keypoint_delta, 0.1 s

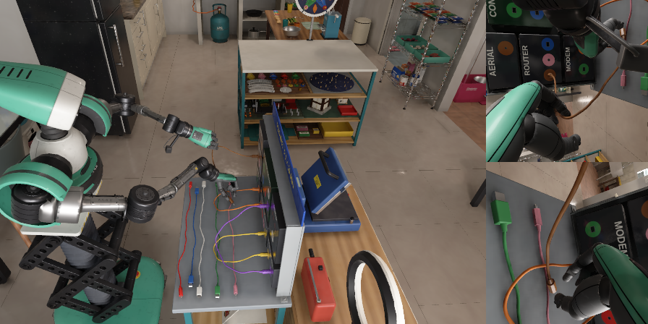R -35 1020 1034, 28 90 -33, 76 0 65, 10, tips 15 30 125, 15 65 125, 6 44 74, -10 40 66, -21 39 59. L -122 867 1193, 38 70 60, -85 0 53, 16, tips 15 -25 125, 15 -68 125, 6 -44 74, -10 -40 67, -21 -39 60. Base. Camera 1840, 1 62 78, 100 -2 0

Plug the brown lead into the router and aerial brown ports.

R497511503503501504496501498t500501500i500501501m500500500r500500500l500500500 L500500500504500498496500503t500499499i500500500m500501500r500500500l499500500
